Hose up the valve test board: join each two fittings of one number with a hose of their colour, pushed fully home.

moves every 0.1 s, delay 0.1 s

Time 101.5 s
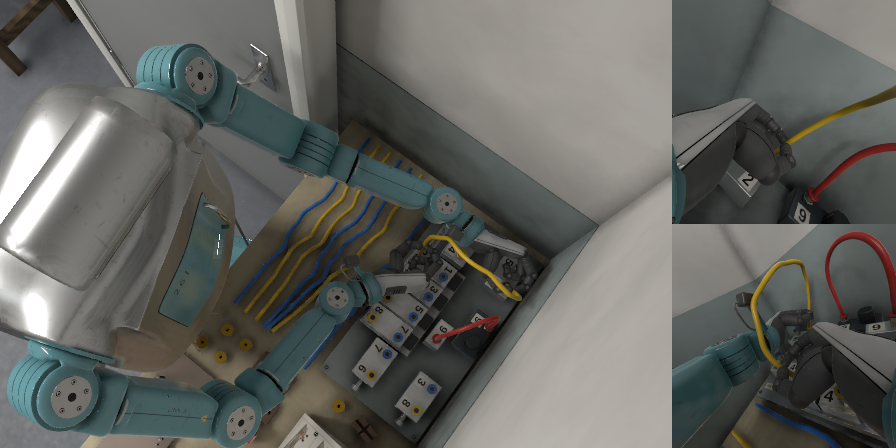C575 R536830328542530586590500456000t517540606i519555608m506545563e447796248 L578830301518530406402501482000t517462606i519445608m507455562e480798365

R501503501 L501503499
hold
hold
L500502500
hold
Rt505526479i507473477 Lt505473478i507527477
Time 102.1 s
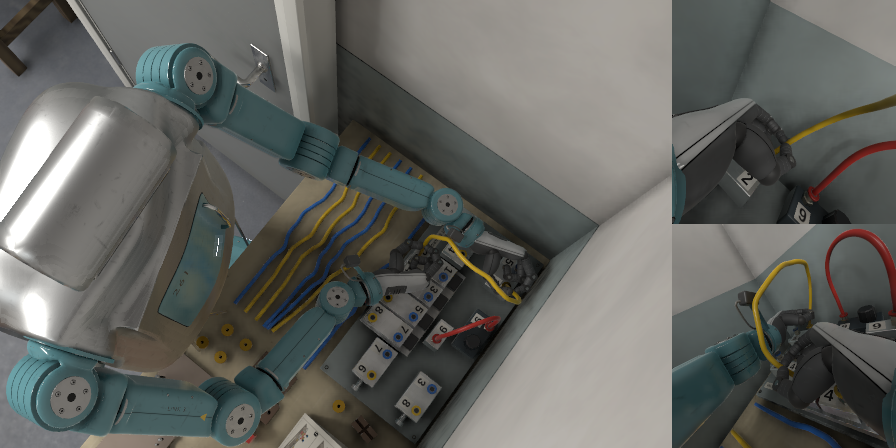C575 R536830328542530586590500456000t517540606i519555608m506545563e447796249 L578830301518530406402501481000t518462606i519445608m507455562e481797364

R499501498t504523483i506476481 L500502502499500500500t504476482i506524481
R498501496501500500500t503520487i505479485 L499501505498500500500t503479486i505521485
R497500493502500499500t503516490i504482488 L498501508497500500500t503482489i504518488
R495500490503500499500t503515491i504484489 L498500511497499500500t502484490i503516489
R494500488503500499500t502514492i503485490 L497501513496499499500t502485491i503515490
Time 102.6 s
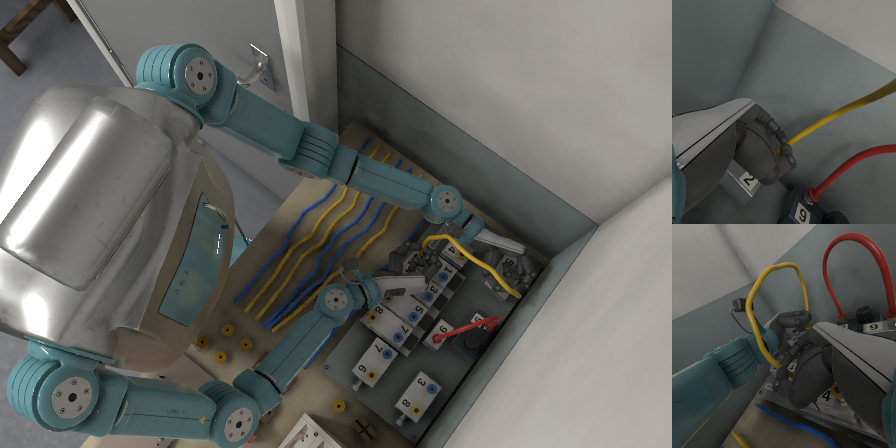C575 R535829326542527586590500456000t517539607i519554609m506545563e445797246 L578829303518526405402500481000t518463607i519446609m507455562e480798365

R494501488503500499500t502513492i503486491 L497502513496500499500
R497502491 L498502509497500500500t501486492i502514491
Rt502512493 Li502513491
Ri503487492 Lt501487492
Li502513492
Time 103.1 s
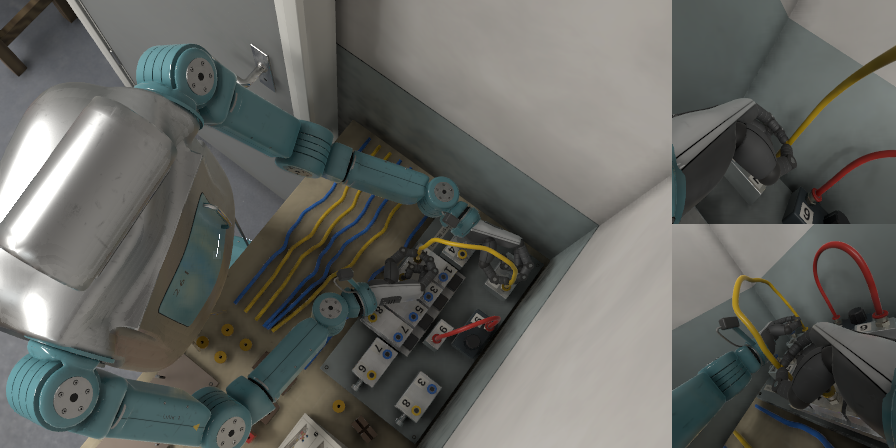C575 R534829324542524587590500456000t517538607i519554609m506545563e443799244 L577829306518522404402500481000t518463607i519446609m507455562e478799365

Ri503487492 Lt501487493
R499503497t502515491i503485490m500500501 Lt502484491i503515490m500500501
R499505497t504523484i505478482 L500505502t504476483i505522482m500500502
R499507497t505529476i507473474 L500507502t505470475i507527474m500500501
R500508496t506529476i507472474 L499509502
R500509496 L499510502i507528474m500500499
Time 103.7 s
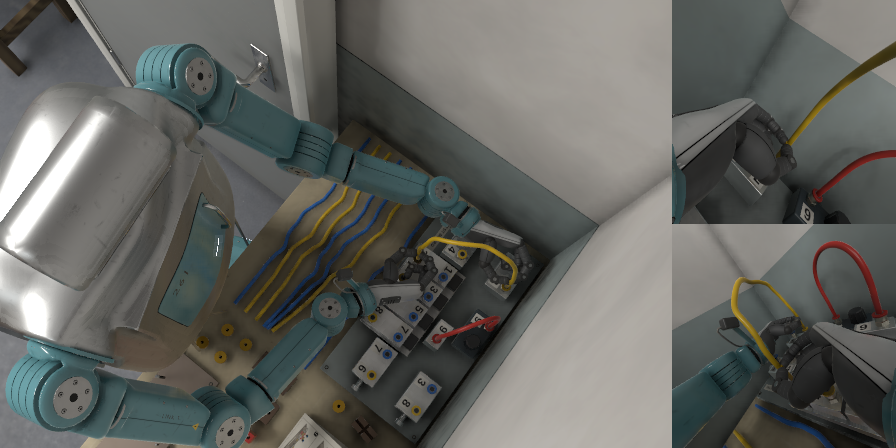C575 R533829324542524587590500456000t517538607i519554609m506545563e442799245 L577829306518521404402500481000t518463607i519446609m507455564e479799365

R500508496m500500499
R500505496 Lt505470474i507528473
R500505496
hold
hold
R500503498 L500503501
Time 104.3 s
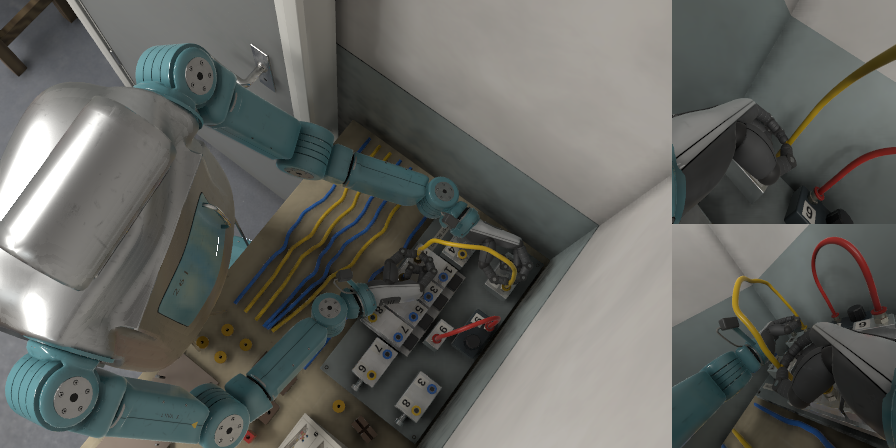C575 R533830324542524588590500457000t517539607i519555610m506545563e442800246 L577830306518521404402500481000t518462608i519446609m507455563e479799364

R500501500 L500501500t505470475
Rt504522483i505478481m500499503 Lt504476482i505522481m500500502
R500500499t502507495i502493493m500499506 L500500500t501491493i501507493m500502507
Rt501494501i500505498m500499510 Lt500504499i499494498m500501507
Rt501493501i499507498m500500509 Lt500506500i499492498m500500506
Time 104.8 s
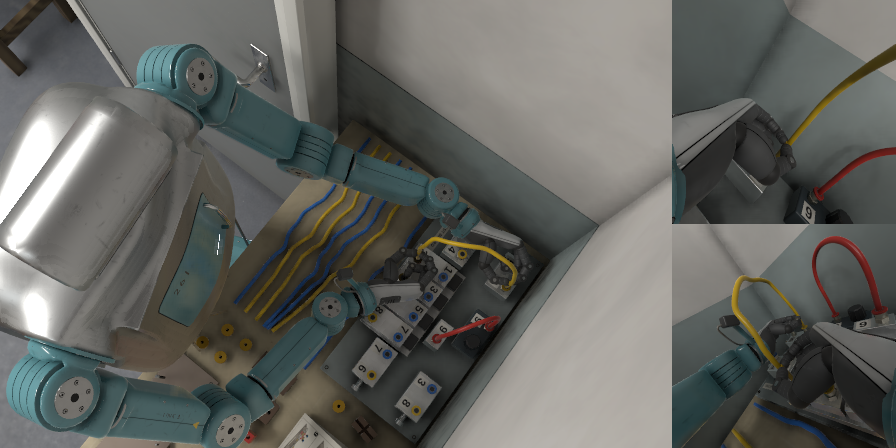C575 R534830324542524587590500456000t518538607i520555609m506544567e442799245 L577830306518522404402500481000t517462607i519445609m507457567e479799364

Rt500492501i498508499m500500506 Lt500507500i499492499m500500503
Rt500496499i499504500 L500500500t500504500i499496500m500500502
Lt500501500m500500502
Rt500501499 Lt500499500i500501501m500500502
R503497502 L501497496m500500502
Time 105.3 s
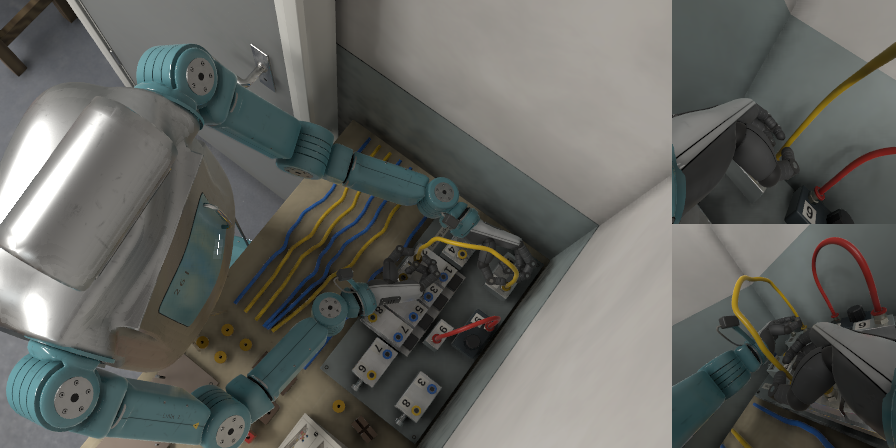C575 R533830324542525587590500456006t518531606i518562607m506544574e442799245 L577830306518522404402500481007t517468607i518437607m507457572e478799365

R505494503t500502500i500498500 L502494494t500497500i500502500
R504495502t500504500i500496500 L501495495t500496500i501505500
Ri500496500 Lt500496500i501505500
Rt500503500i500496500 L500500500i500505500
Rt500502500i501496500 Li500505500
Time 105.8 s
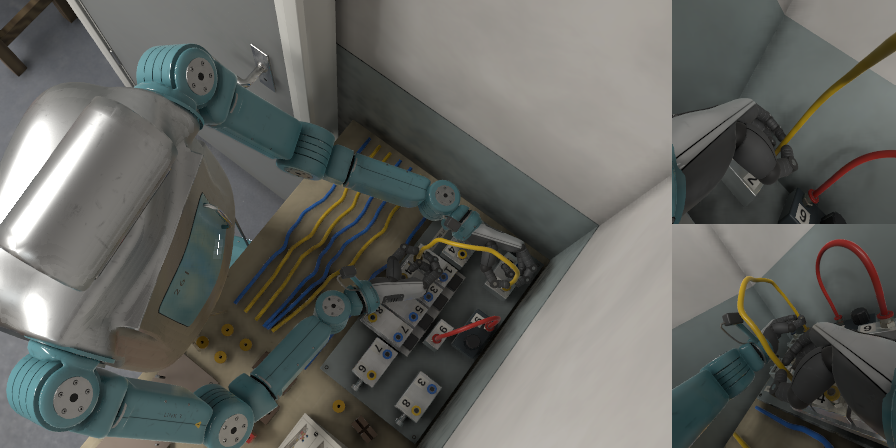C575 R535829324542525587590500456001t518535606i518559607m506543574e443798245 L577829304518522404402500481000t517464607i519442608m507457574e479799364

Rt500502500i501495500 Lt500498500i500505500
Rt500502500 Lt500503499i501506499
Rt500498500i500495500 Lt500501499i500502499
Ri500495499 Lt501490494i502510493m500500499
Ri501494499 Lt502483491i503514490m500500497
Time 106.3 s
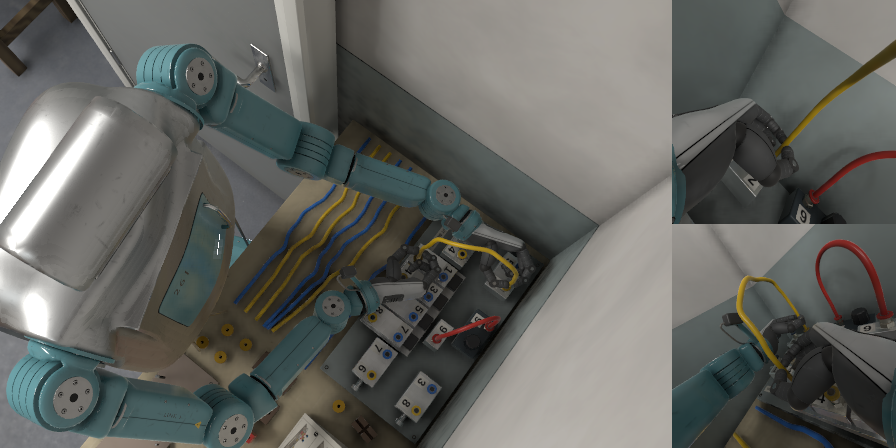C575 R535829324542525587590500456000t518534607i519554609m506543574e443798245 L577829304518522404402500481000t518466607i519446609m507457574e479799364

Rt500506497i501495497
Rt501514493i502489492m500500497 Lm500500497
R500501501t502517491i503486490 L500501500m500500497
R500505500t501516491m500500497 L500505500t501485492m500500497
R500510500m500500497 L500510501t501484491i503515490m500500497
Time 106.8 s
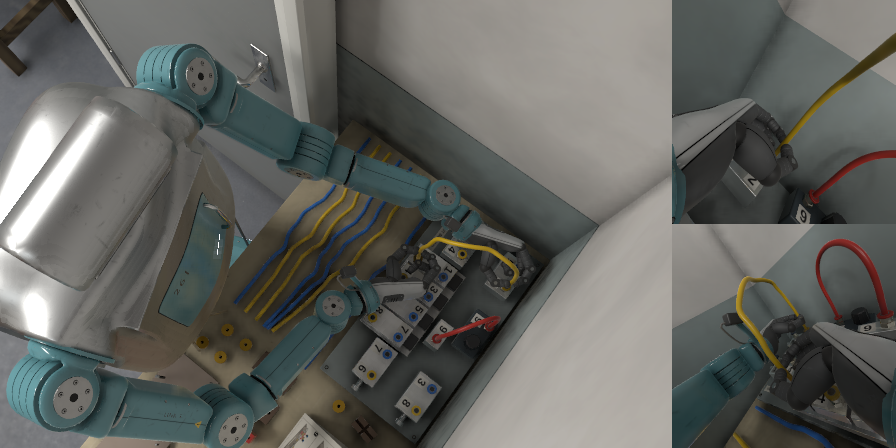C575 R535829324542525587590500456000t519535606i519553608m506544572e443798246 L577829304518522404402500481000t518464606i519446608m507457569e479799364

R499510499t501517491i503485490m500500497 L500510501t501483490i503516489m500500497
R499509499t502520488i504483488m500500497 Lt502480488i504519487m500500497
Rt502522486i504481485m500500497 Lt503478486i505521485m500500497
Rt503525483i505478482m500500497 Lt503475483i505523482m500499498
Rt503527481i506476480m500500497 Lt504473481i506525480m500499498
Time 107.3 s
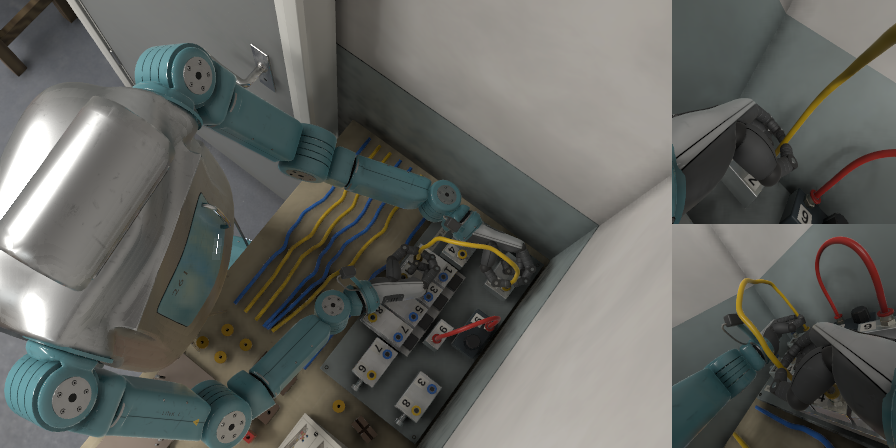C575 R535829325543524587590500456000t519536606i519553607m507544567e443799247 L578830304519521404402501481000t518464605i519446607m507456564e480797362

R500509499t504529478i506475477m500500497 L498509500t504472480i507525479
R499512498i506475478 L497512500i506525479m500499499
R498515497m500501498 L495516500t504473481
R497518498 L494518500
R497520498 L495520500
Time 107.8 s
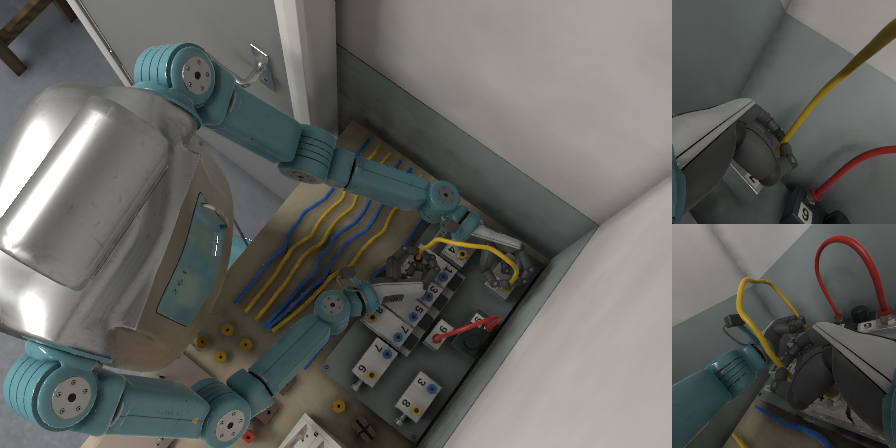C575 R535830324543524587590499456000t519536605i519553607m507544563e443799248 L577831304519521404402501481000t519463604i519446606m507455563e480797362

R498517498t504528479 L498517501
R500514498 Li506525480
L498515502
R499514498
R498514499 L497515502
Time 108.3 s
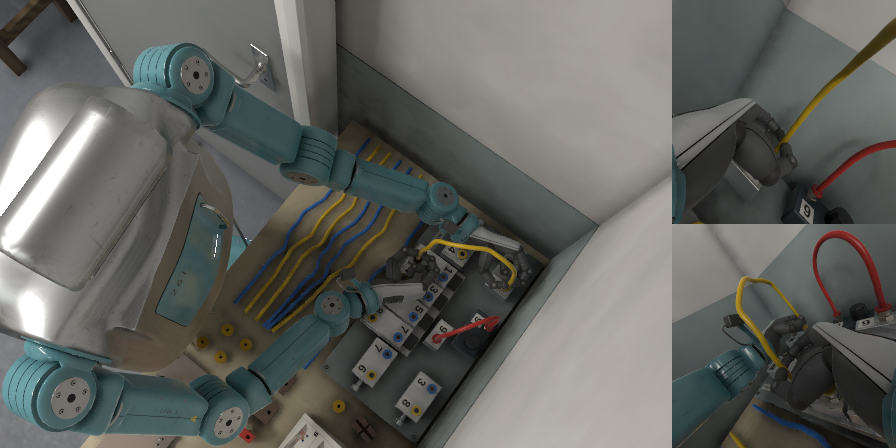C575 R535832324543524587590499456000t519536605i519553607m507545563e442800249 L577832304519521404402502481000t519463604i519446606m507455563e481796361

hold
hold
L499515502
L501515503
L499515503
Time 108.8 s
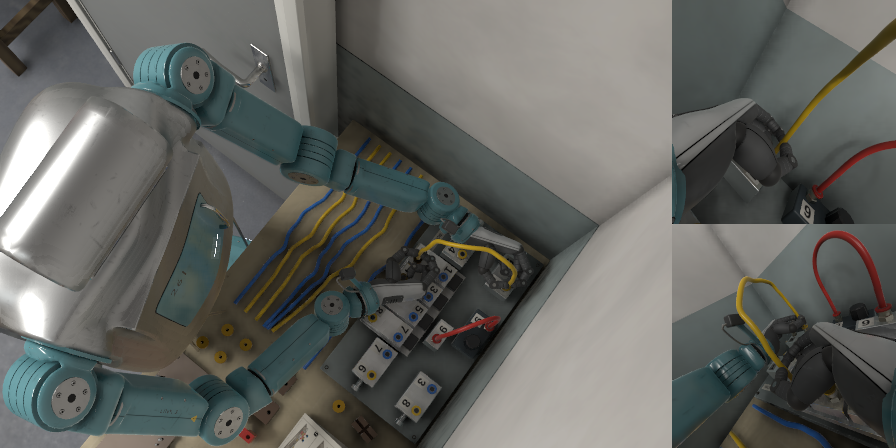C575 R535832324543524587590499456000t519536605i519553607m507545563e442800249 L577832304519521404402502481000t519463604i519446606m507455563e481796361

L497515504
L496515503
L495515502
L497515501
L498515501
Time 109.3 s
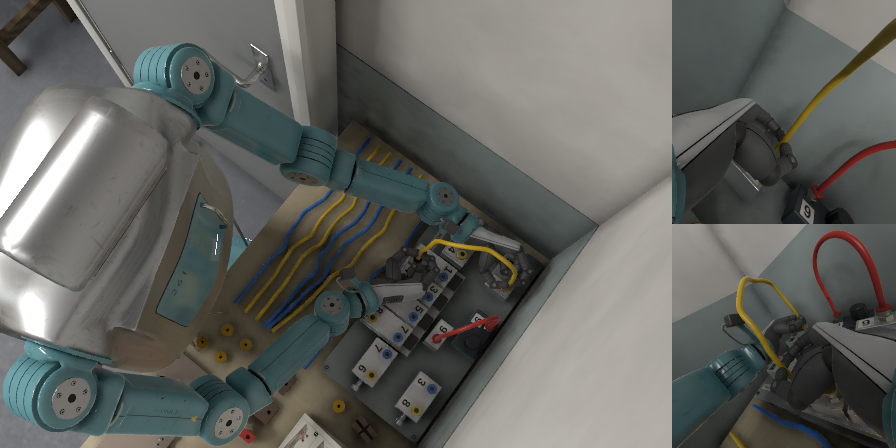C575 R535832324543524587590499456000t519536605i519553607m507545563e442800249 L577832304519521404402501481000t519463604i519446606m507455563e481796361

hold
R498513499 L498514503
R498507499 L499508503
R498500499 L499501503
R499497499 L500497503
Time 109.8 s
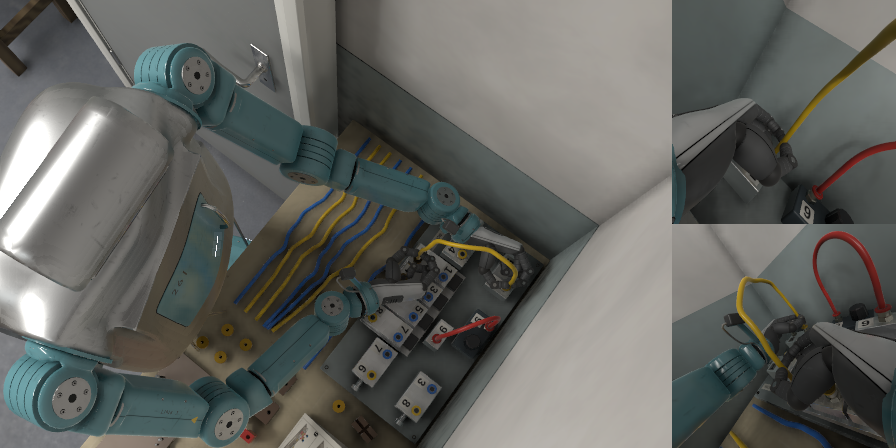C575 R535831324543524587590500456000t519537605i519553607m507545563e442800248 L577831304518522404402501481000t519463604i519446606m507455563e481796361

R499497499 L500496502
R499497500i507474477 L500496501
Rt504529478 Lt503476484i505523483
Lt503479487i505521486m500500499
R500499500t504527479i507474478 Lt502482490i504518489m500499498
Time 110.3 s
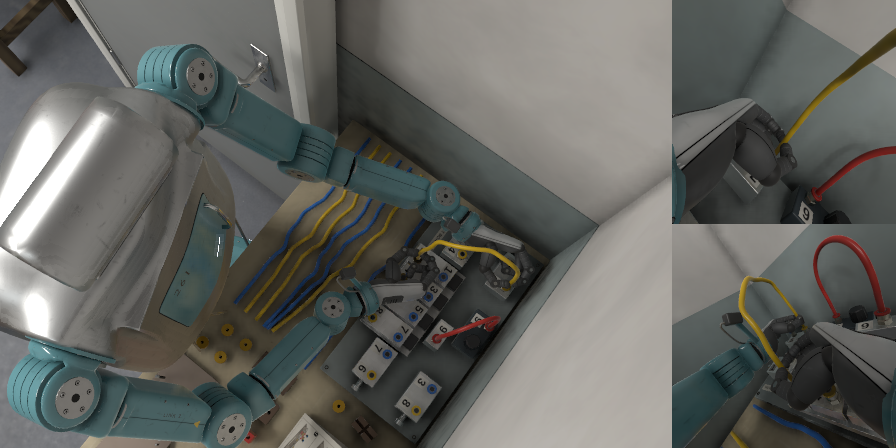C575 R535830324542525587590500456000t518537606i519553608m507545563e442799246 L577830304518522404402500481000t518463605i519446607m507455563e479799363

Rt503524483i506477482m500501498 Lt501486492i503515491
Rt503521486i505479485m500501497 Lt501486492i503514491
Rt502518489i504482488 Lm500501501
R499499501t501515491i503485490m500500499
Rm500500501 L499498500
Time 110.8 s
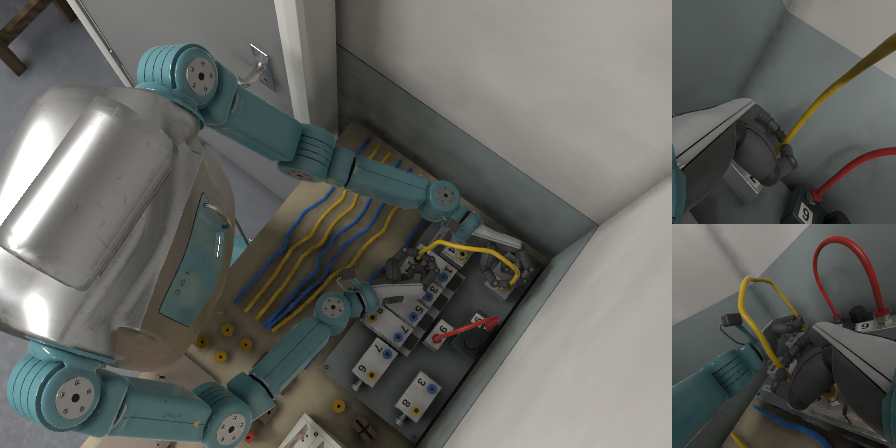C575 R535830324542525587590500456000t518536607i519553608m507546560e442799246 L577830304518522404402500481000t518464606i519446608m507455561e479798363

R499499501
Rm500500502
Lt501484491i503516490m500500501
Lt502481488i504518487
R499502501 L499502500t503477485i505522484
R499507501 L499508500t503475482i505524481
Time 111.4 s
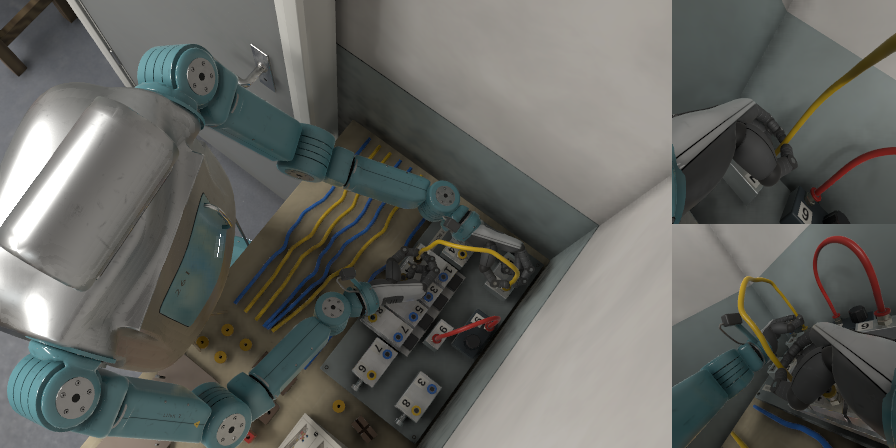C575 R535830324542524587590500456000t518536607i519553608m507546562e442799246 L577830304518522404402500481000t518464606i519446608m507455563e479799363

R498512501t501517490i503483489 L498513500
R498515501t502520487i504481486 L498516501t503478486i505521485m500500499
R498517500t503523485i505479484 L497517501i505521485
Rt503525483i505477482 Lt503475483i505523482
Rt503527480i506475479 Lt503473480i506525479
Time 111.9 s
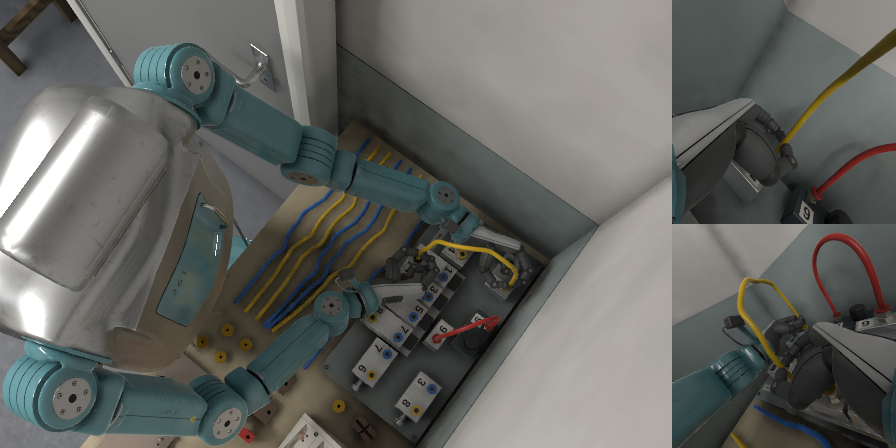C575 R535831324543523587590499456000t518536606i519553607m507546562e441800249 L577831304519521404402501481000t518463605i519446607m507455562e481796360

Rt504529478i507473477 Lt504472479i507526478m500500501
Lt504472480
R497516499 L497516502i506526479
R497518499 L496518502
R497519499 L496519502
R498518498 L497518503
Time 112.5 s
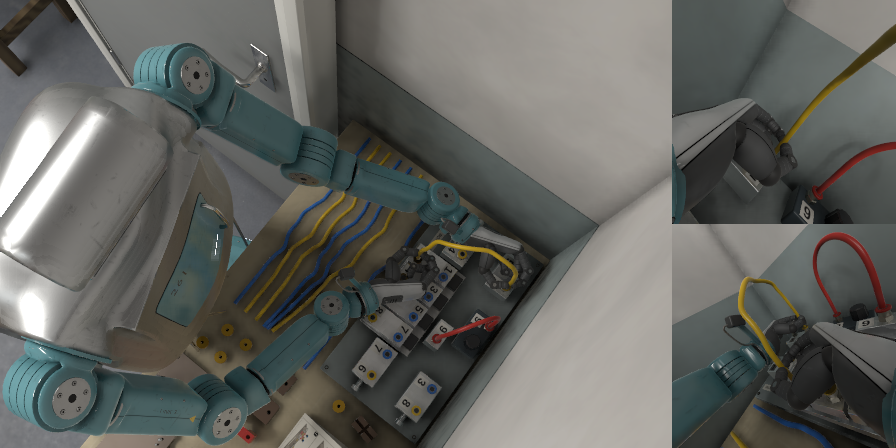C575 R535832324543523587590499456000t518537605i519553607m507546562e441800250 L577831304519521404402502481000t519463605i519446607m507455563e481796360

L497518503
hold
R497517499
hold
hold
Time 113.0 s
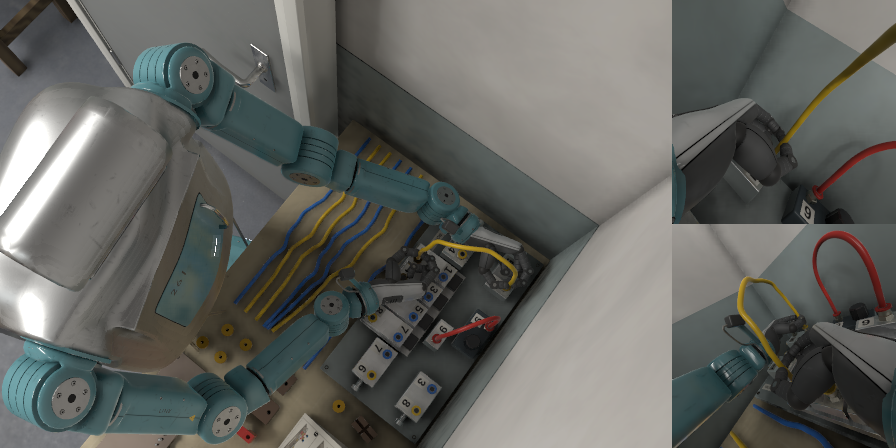C575 R535832324543523587590499456000t519537605i519553607m507546562e441801250 L577832304519521404402502481000t519463605i519446607m507455563e482795360

R497510498 L497511503
R498504498 L498504503
R499501499 L499501502
R499499499t504529478 L499499502
L499499502
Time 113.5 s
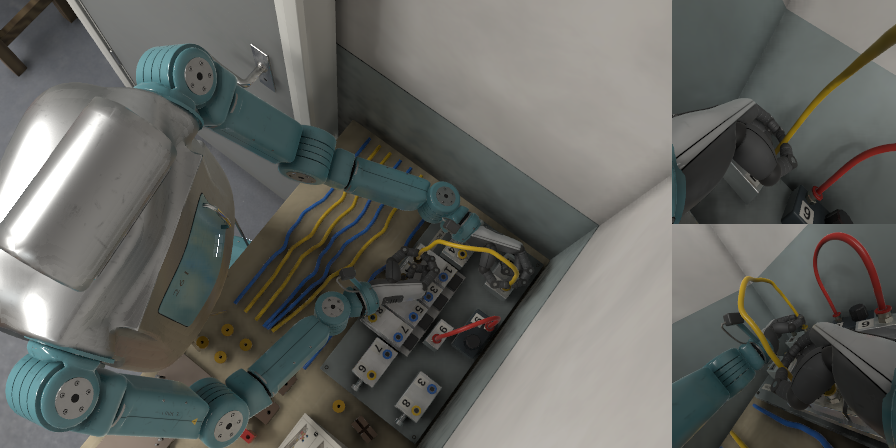C575 R535831324542525587590500456000t518537606i519553608m507546562e441800247 L577831304518522404402500481000t518463605i519446607m507455563e479798362

Ri507473476
Rt504528478i507474477 Lt504472479
Lt504473480i506525479
Rt504529477i507473476 Lt503476484i505523483m500499498
R499501500 Lt502480487i504520486m500499497
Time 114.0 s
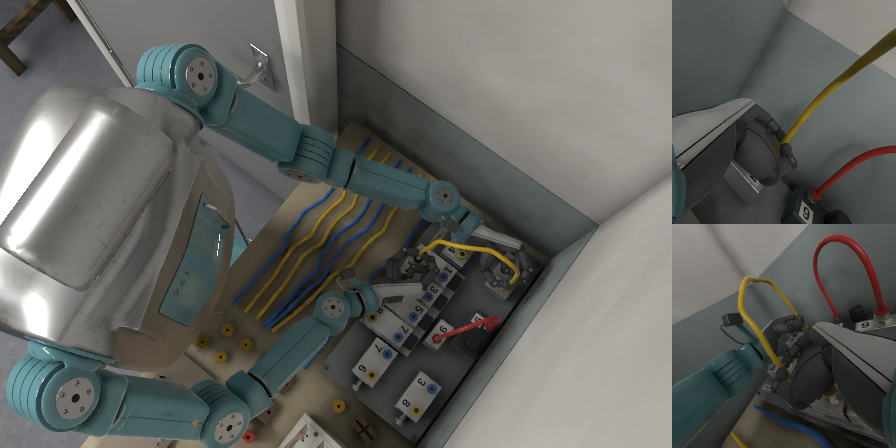C575 R535831324542524587590500456000t518537606i519553608m507546562e441800247 L577831304518522404402500481000t518463605i519446607m507455563e479798363

Lt502482489i504518488m500500498
R500501500t503522486i505480484m500499503 L500501500t501487493i502512492m500501502
Rt501507495i501497495 Lt500498499i500499497m500502508
Rt500493500i499510499m500498510 Lt499507501i498490500m500502508
Rt499490501i498512500m500499505 Lt499509502i498488500m499501510
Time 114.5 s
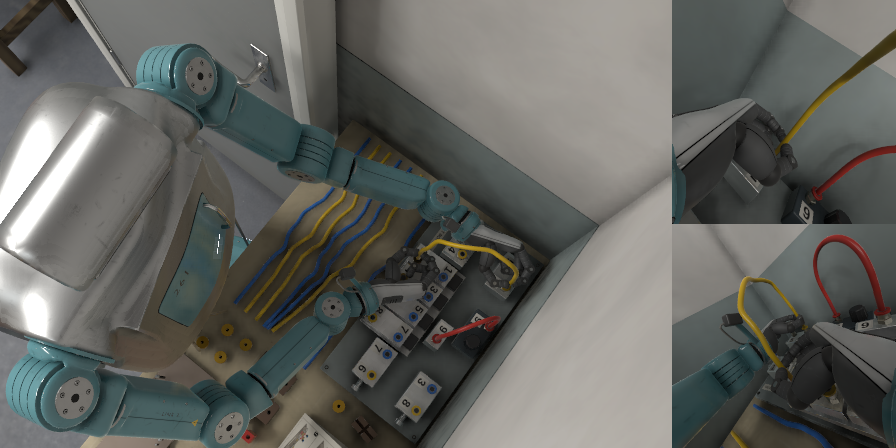C575 R535831324542525587590500456000t518537606i519555607m507545565e441800247 L577831304518522404402500481000t518464605i519444607m507456565e479798362

Rt499489502i498512501m500500503 Lt499510502i498489500m499500507
Rt499494501i499506501m500500502 L500500500t500504500i500496500
Rt500499500i500501500m500500504
R499499499 L500500502500500499500t500499499
R496498492 L498499509500499497500i500501500
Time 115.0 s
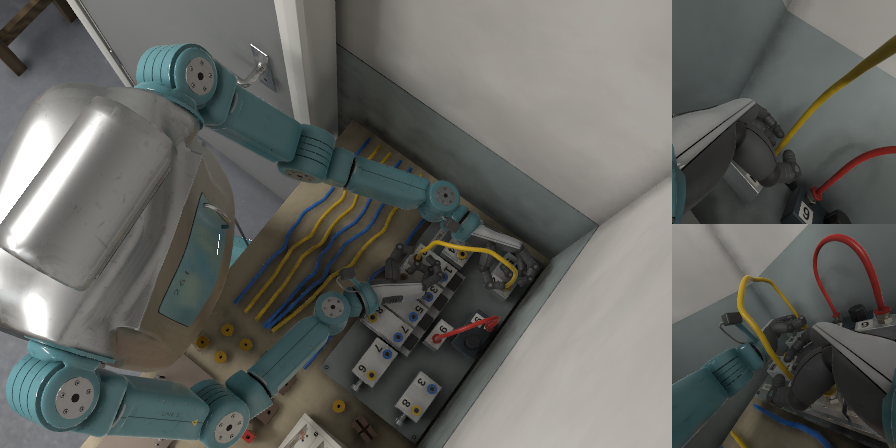C575 R535831324542525587590500456013t517527607i517567608m507543573e441800247 L577830304518522404402500481013t517472607i518433607m506456574e479798363

R493496485i500499500 L496497516500498495500
R491495482 L494496520500497494500
R491495483 L494496519500498494500
R495497489 L497498512500499496500
L499499504500499498500
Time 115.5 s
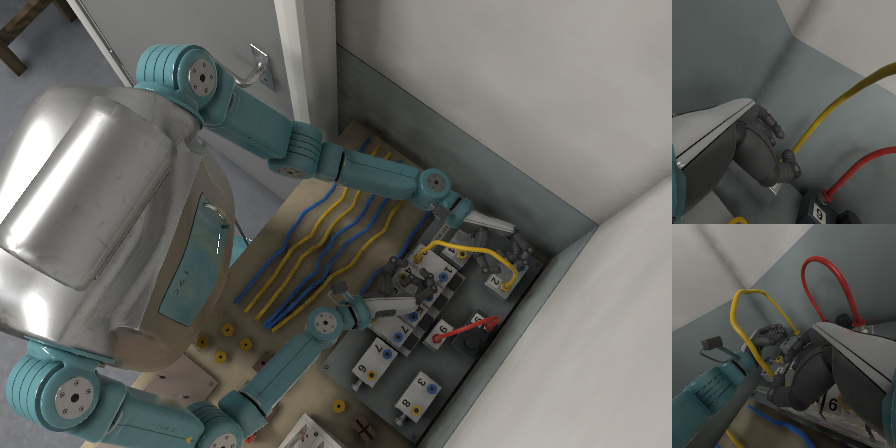C575 R531829316543525587590500456012t518528607i517566608m507544574e439800238 L575829313524520405403509478012t517472606i518434607m506456574e474802366

R500500500 L500501500e500501503
L500501500e501500503
hold
hold
hold
R500501500
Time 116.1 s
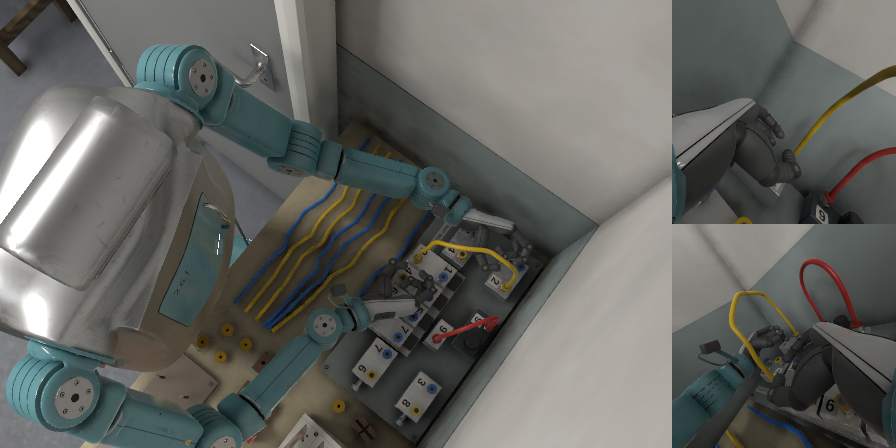C575 R531828316542525587590500456012t518528607i517566608m507544574e439800237 L575829313524520405403510477012t517472606i518434607m506456574e473803367

L500501499
hold
L500501500
hold
hold
R500494497497494496500t500499500i500501500 L498499501501500499500t500501500i500499500
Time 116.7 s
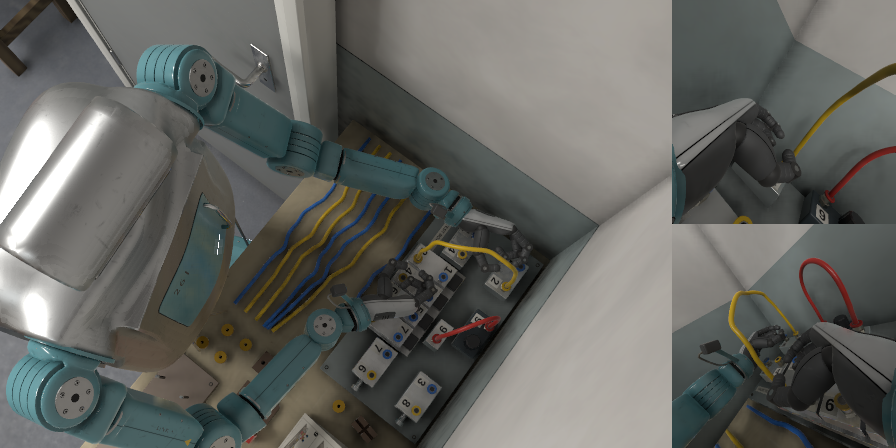C575 R531829316542525587590500456012t518528607i517566608m507544574e438800237 L575829313524520405403510477012t517472606i518434607m506456574e473803367

R499488493493488492500t500498500i500502500 L496498502502499498500t500502500i500498500
R499485491492485491500 L496498502502499497500
R498485492492484491500t500498500i500502500 L497498502503499497500t499503500i499497500
R499485493491484492500t499498500i499502500 L497498502503498497500
R499487492490484493500t499498500i499502500 L496498503503498497500t499503500i499498500
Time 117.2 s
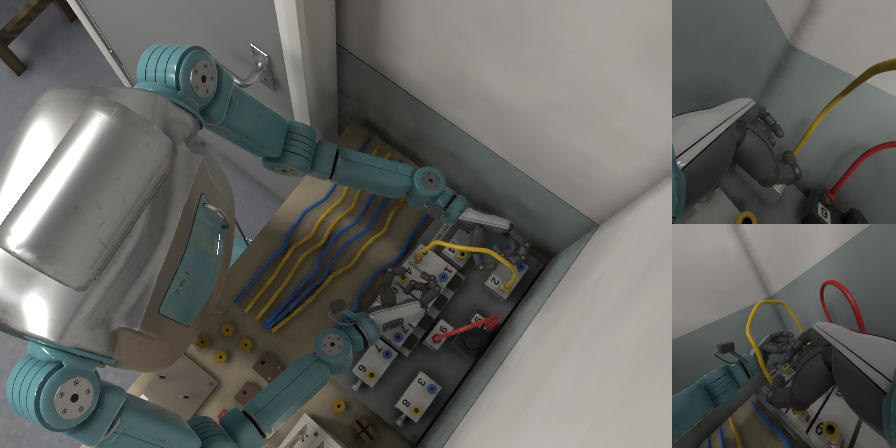C575 R530823313526531592596483479015t518526607i517568608m507544574e438798232 L574828314527523406404515476016t517475606i517431608m506456574e471804368

R499485492491484493500t499497500i499503500 L496497502503498497500t500503500i500498500
R498485492491483494500i500502500 L496498503503499496500t500503500i500497500
R498482493490483495500t500496500i500504500 L496497503504499496500t500503500i500497500
R498481492489484496500t500498500i500502500 L495497503504498496500t500503500
R497479491488486498500t499495500i499505500 L495497503504498495500t499504500i499496500
